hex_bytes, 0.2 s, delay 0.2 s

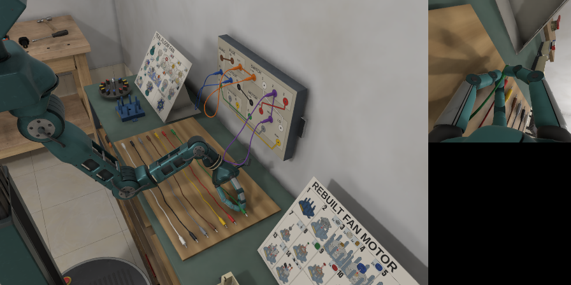R 102 876 737, 44 55 -71, -59 -42 -69, 4, tips 0 -4 152, 16 9 152, -6 4 154. Base. Camera 1766, 1 63 77, 100 -2 0

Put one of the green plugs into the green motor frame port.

85886D7AB800800800FFF800800800800800800800800800800800800
